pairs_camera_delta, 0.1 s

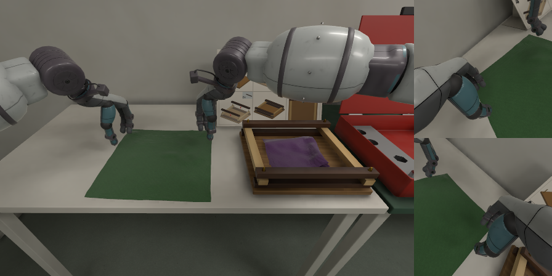R -2 -27 653, -4 91 42, -31 -41 86, 52, tips 21 22 153, 30 94 155, 6 94 154. L -282 -14 644, 1 86 52, -20 51 -84, 52, tips 22 -22 153, 30 -94 155, 6 -95 154. Base. Head 0 35. Camera 432, 0 -81 -58

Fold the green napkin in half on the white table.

R: position x=-3 y=+18 z=-25 rotation rx=+4.5 ry=+7.7 rz=+3.0 grip=+1 thumb thumb_x=+0 thumb_y=+0 thumb_z=+0 index index_x=+0 index_y=+0 index_z=+0 middle middle_x=+0 middle_y=+0 middle_z=+0 | L: position x=+3 y=+24 z=-31 rotation rx=+2.5 ry=-6.0 rz=-3.7 grip=+1 thumb thumb_x=+0 thumb_y=+1 thumb_z=+0 index index_x=+0 index_y=+0 index_z=-1 middle middle_x=+0 middle_y=+0 middle_z=+0 | head pan=+0.1 tilt=+0.0
